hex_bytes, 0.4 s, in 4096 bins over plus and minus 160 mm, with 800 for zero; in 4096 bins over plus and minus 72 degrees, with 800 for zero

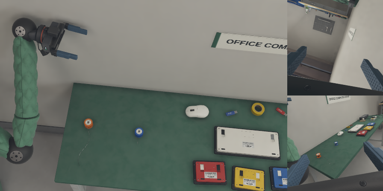R -444 1315 200, 81 7 58, 58 -2 -82, 110. L -183 1137 772, 97 7 -23, 22 7 97, 110. Camera 2383, 4 89 44, 100 -5 0

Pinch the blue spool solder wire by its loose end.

8B580A7F380080080000074D7EE7ED800800800000
